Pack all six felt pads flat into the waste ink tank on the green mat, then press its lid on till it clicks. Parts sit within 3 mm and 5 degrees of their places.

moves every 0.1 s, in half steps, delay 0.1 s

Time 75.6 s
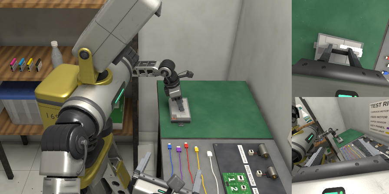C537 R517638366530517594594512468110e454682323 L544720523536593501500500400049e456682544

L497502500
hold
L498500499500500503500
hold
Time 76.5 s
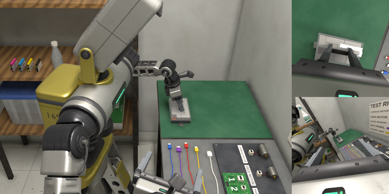C537 R517637366530517594594512468110e454682323 L544720523535594500501500400050e457682544

L500484500500500500509
L500482500
hold
L500494500
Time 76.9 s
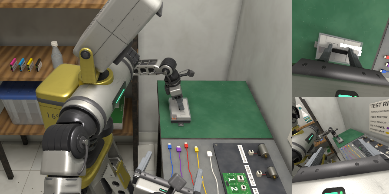C537 R517637366530517594594512468110e454682323 L544718523534594500501500400050e458682545

hold
hold
hold
L500484500500500500530
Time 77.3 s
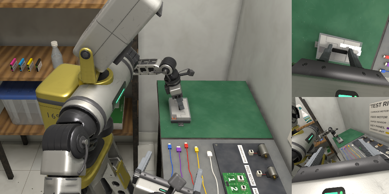C537 R517637366530517594594512468110e454682323 L544718523534594500501500400050e458682545

L500470500
L500448500
L500432500
L500420500
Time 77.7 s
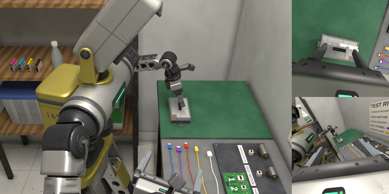C537 R517637366530517594594512468110e454682323 L544709523534594500501500400080e460681546

L500420500e538474529
L502438501e529462531
L502460501e521472522
L500482500e511488509
